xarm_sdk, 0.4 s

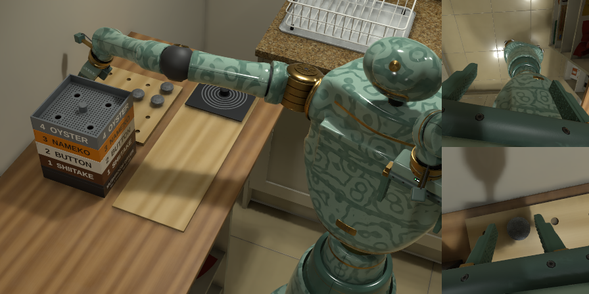R 225 -881 72, 13 -43 -89, -96 -30 0, 56. L 309 162 377, 0 0 -100, 0 -100 0, 110. Base. Camera 1183 330 1327, -57 -41 -71, -62 78 5
right.set_servo_cartesian([224.7, -881.4, 72.0, -180.0, -27.1, -72.8])
right.set_gripper_position(435)
left.set_servo_cartesian([308.6, 161.9, 377.1, 179.9, 0.1, 0.2])
left.set_gripper_position(850)
base.move(0.0, 0.0, 0.0)

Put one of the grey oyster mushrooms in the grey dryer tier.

right.set_servo_cartesian([223.1, -879.2, 42.1, -180.0, -27.6, -73.3])
base.move(0.0, -0.1, 0.0)
